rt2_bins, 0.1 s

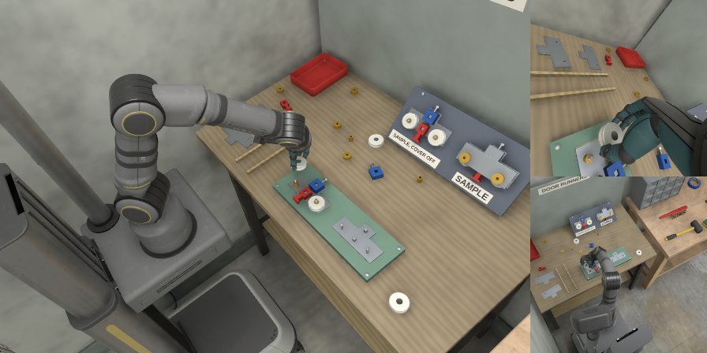R 431 -63 83, -18 2 -98, 85 50 -15, 34, tips 13 13 104, 19 59 105, 3 60 105. Base. Camera 70 -662 891, 25 59 -77, 80 -57 -17

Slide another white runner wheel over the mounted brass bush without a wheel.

0 126 127 125 128 128 128 195 128 128 128 128 128 128 128 128 128 128 128 128
